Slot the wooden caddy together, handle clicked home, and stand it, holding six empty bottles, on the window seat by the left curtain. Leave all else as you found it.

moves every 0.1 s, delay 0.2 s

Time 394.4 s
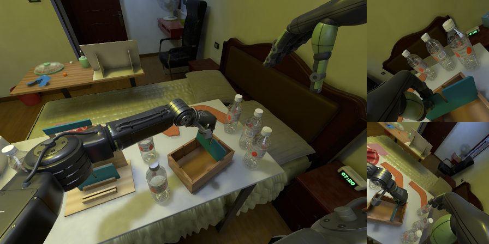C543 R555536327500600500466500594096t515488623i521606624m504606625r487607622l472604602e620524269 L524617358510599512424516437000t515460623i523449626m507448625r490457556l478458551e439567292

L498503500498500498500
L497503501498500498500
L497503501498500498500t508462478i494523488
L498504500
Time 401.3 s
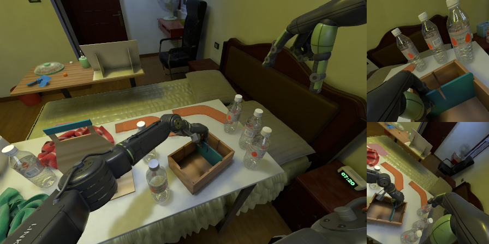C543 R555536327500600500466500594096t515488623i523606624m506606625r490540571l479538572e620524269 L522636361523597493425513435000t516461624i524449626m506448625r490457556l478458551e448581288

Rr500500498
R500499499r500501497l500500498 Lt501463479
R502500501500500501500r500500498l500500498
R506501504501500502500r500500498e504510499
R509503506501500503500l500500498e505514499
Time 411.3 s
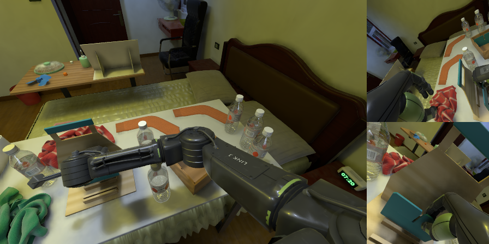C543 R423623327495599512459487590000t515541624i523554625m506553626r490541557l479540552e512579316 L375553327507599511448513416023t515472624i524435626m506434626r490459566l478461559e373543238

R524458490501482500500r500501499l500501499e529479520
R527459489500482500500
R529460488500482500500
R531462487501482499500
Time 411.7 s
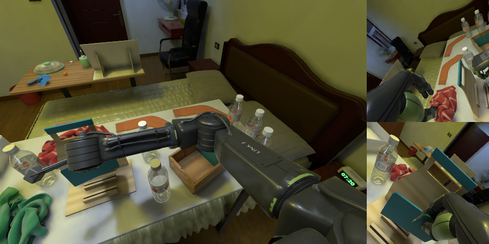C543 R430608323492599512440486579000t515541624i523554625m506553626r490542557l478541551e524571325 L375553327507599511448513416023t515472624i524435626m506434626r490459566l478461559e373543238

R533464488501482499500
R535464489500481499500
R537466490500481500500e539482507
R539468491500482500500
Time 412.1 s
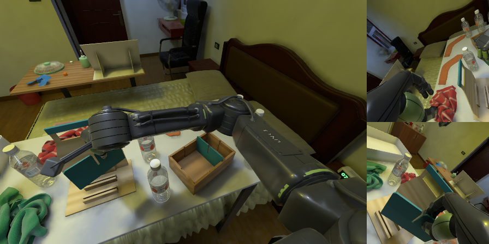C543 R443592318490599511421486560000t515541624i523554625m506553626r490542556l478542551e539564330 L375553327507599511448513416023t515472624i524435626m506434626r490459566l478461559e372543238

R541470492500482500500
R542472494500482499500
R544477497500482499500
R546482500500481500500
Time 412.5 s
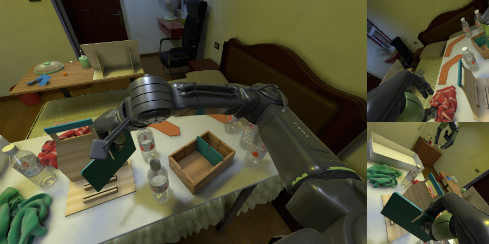C543 R460579315488599508408486536000t515541624i523554625m506553626r490542556l478542551e558558331 L375553327507599511448513416023t515472624i524435626m506434626r490459566l478461559e372543238

R547489505500482500500
R548496510500482500500
R545506515500482500500
R541515520500482499500
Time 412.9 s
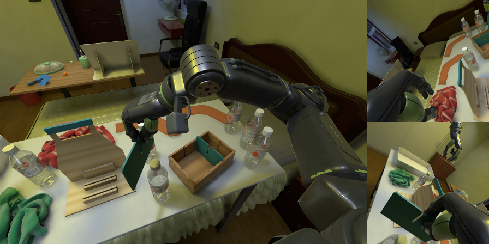C543 R479572316487599506401486510000t515541624i523554625m506553626r490542556l478542551e580560325 L375553327507599511448513416023t515472624i524435626m506434626r490459566l478461559e372543238

R536523524500482499500
R531527526500482500500
R526531526500482500500
R522533526501482500500e502513495
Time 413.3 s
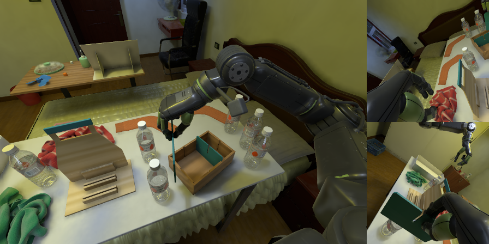C543 R496580325486599502402487483000t515541624i523554625m506553626r490542556l478542551e594567316 L375552327507599511448513416023t515472624i524435626m506434626r490459566l478461559e372543238

R520535527501481499500e497512499
R518536527501481499500e493511502
R516535525502482500500
R515533523502484500500
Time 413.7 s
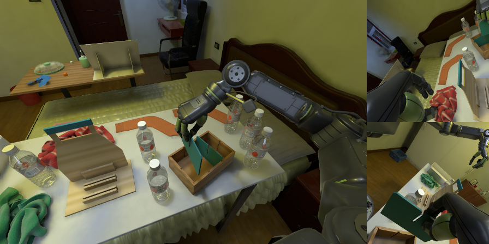C543 R505596336487599499411487457000t515541624i523554625m506553626r490542556l478542551e594572315 L375553327506599511448513416023t515472624i524435626m506434626r490459566l478461559e372543238

R513526517501487500500
R509517511501491500500
R505508505501495499500
R502502501
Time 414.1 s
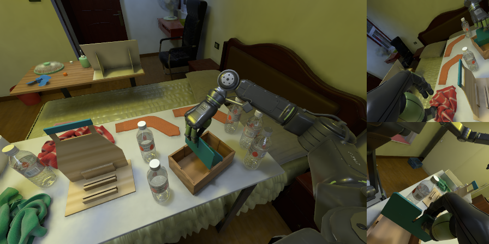C543 R512609346487599497423488437000t515541624i523554625m506553626r490542556l478542551e589576316 L375553327506599511448513416023t515472624i524435626m506434626r490459566l478461559e372543238

hold
hold
hold
Rt505538477m498477485r500501499
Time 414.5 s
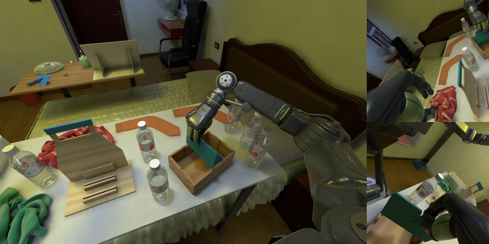C543 R512610346488599497424489436000t515541624i523554625m506553626r490542556l478542551e589577317 L375553327507599511448513416023t515472624i524435626m506434626r490459566l478461559e372543238

R499501499
R498503500500500501500
R498504500
R498503500
R498503500
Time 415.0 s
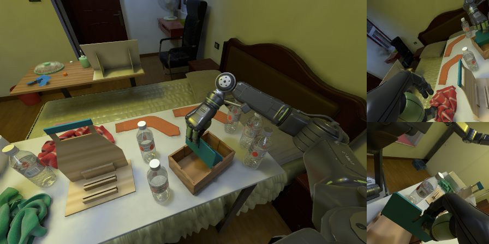C543 R511612346487599497424488436000t515541624i523554625m506553626r490543556l478542551e588577317 L375553327507599511448513416023t515472624i524435626m506434626r490459566l478461559e372543238

R498504499500500501500
R498504499
R499504500
R500504500
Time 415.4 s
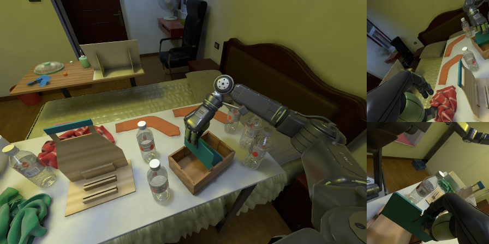C543 R510614347486599497424487436000t515541624i523554625m506553626r490543556l478542551e587578317 L375553327507599511448513416023t515472624i524435626m506434626r490459566l478461559e372543238

R501505499
R501505498
R501504498
R502502498
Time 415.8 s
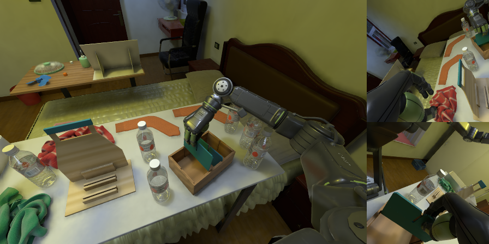C543 R510616347486599497424487436000t515541624i523554625m506553626r490543556l478542551e587579317 L375553327507599511448513416023t515472624i524435626m506434626r490459566l478461559e372543238

R502501498
R501501499499500499500
R500502500498500499500
R499503501498500498500
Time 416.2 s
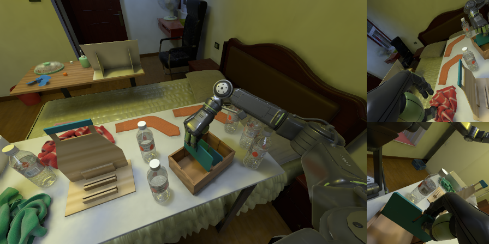C543 R510618346487599496424487436000t515541624i523554625m506553626r490543556l478542551e587580317 L375553327506599511448513416023t515472624i524435626m506434626r490459566l478461559e372543238

R498503501498500498500
R498503502498500498500
R500504501
R500504500
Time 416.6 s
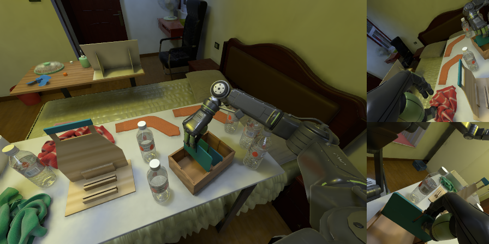C543 R509620347490599492424487436000t515541624i523554625m506553626r490543556l478542551e584580318 L375553327507599511448513416023t515472624i524435626m506434626r490459566l478461559e372543238

R500503499500500500500
hold
hold
hold
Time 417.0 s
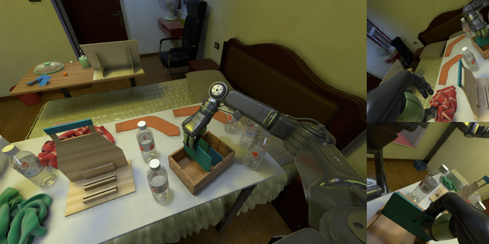C543 R509621347490599492424487436000t515541624i523554625m506553626r490543556l478542551e584581318 L375553327506599511448513416023t515472624i524435626m506434626r490459566l478461559e372543238

R501506500
R501514500499499500500
R501519499
R501519499
R501519499
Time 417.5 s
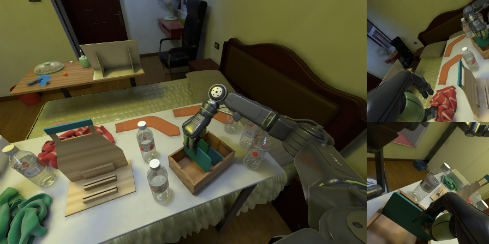C543 R509625347490599491425487436000t515541624i523554625m506553626r490543556l478542551e583583318 L375553327506599511448513416023t515472624i524435626m506434626r490459566l478461559e372543238

R500518499
R501517499
R501514499e498502500
R501508499
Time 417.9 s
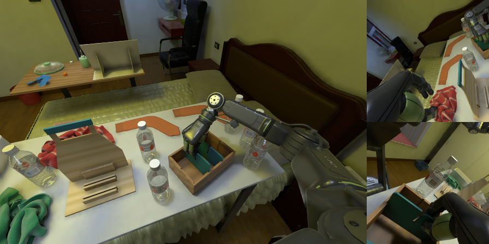C543 R509634347490599491425487436000t515541624i523554625m506553626r490543556l478542551e581586317 L375553327507599511448513416023t515472624i524435626m506434626r490459566l478461559e372543238

R501501500
hold
hold
Rt502521491i498489495m499488493
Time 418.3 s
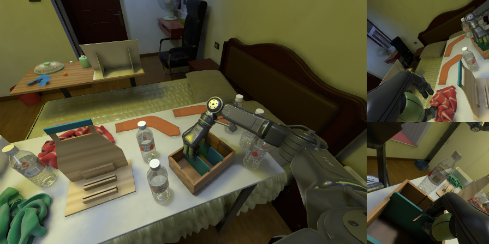C543 R509637347490599491425487436000t515541624i523554625m506553626r490543556l478542551e581586317 L375553327507599511448513416023t515472624i524435626m506434626r490459566l478461559e372543238

Rt500499500i500499500m500499500
Rt500498500i500502500m500502500
Rt500496500i500504500m500504500
Rt500491500i501511500m500511499r500499502l500499501
Rt500484500i500516500m500517499r500498506l501497503
Rt500488500i500511500m501512500r500499504l500498505
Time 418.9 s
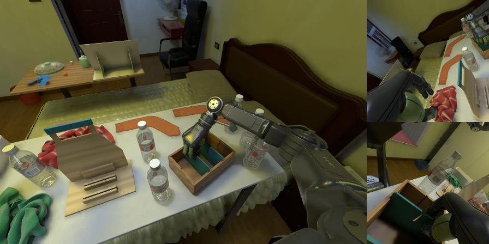C543 R510637347490599491425487436004t515537624i524557625m506557626r490543556l478542551e581586317 L375553327507599511448513416023t515472624i524435626m506434626r490459566l478461559e372543238

Rm501505500r500499503
Rt500499500r500499505l500500502
Ri500499500m500499500l501500502
Rr500500504
